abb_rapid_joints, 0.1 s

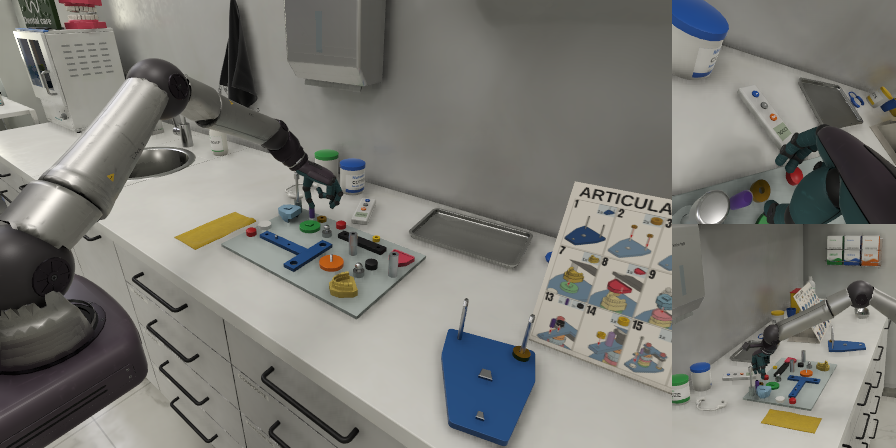R joints -22 62 -11 55 -32 49 81, 752 111 65, 1 -2 -100, 72 -69 2, 40, tips 15 20 125, 24 75 125, 6 74 125, -10 40 66, -22 39 60. Torso joints 680. Base. Camera -7 -563 549, 68 56 -48, 63 -78 -1
MoveAbsJ [-22.0,62.4,-11.0,54.9,-32.2,48.6,80.7], vmax, fine, tool0;
g_MoveTo 39.7;
Set_thumb [15.1,19.8,124.6];
Set_index [24.2,74.7,125.4];
Set_middle [6.3,74.3,125.5];
Set_ring [-10.0,40.2,66.0];
Set_little [-21.6,39.2,59.7];
Set_torso [679.7];
Set_base [0.0,0.0,0.0];

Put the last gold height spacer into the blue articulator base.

MoveAbsJ [-22.4,65.1,-11.8,55.3,-32.6,45.3,82.9], vmax, fine, tool0;
g_MoveTo 31.9;
Set_thumb [15.1,24.2,124.1];
Set_index [23.2,72.7,125.4];
Set_middle [6.3,72.3,125.0];
Set_ring [-10.0,40.2,64.5];
Set_little [-20.9,39.2,58.7];
